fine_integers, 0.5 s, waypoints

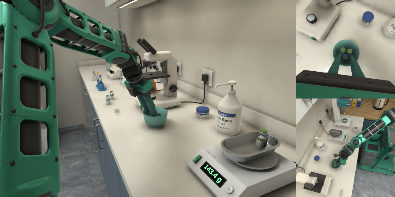R 649 516 71, 38 13 -92, 31 -95 0, 35. Camera 351 -238 412, 34 88 -32, 93 -37 -4
64947,51577,7073,-29737,-4723,-6228,3518

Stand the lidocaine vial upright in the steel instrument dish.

64958,51567,5934,-29733,-4729,-6228,3518
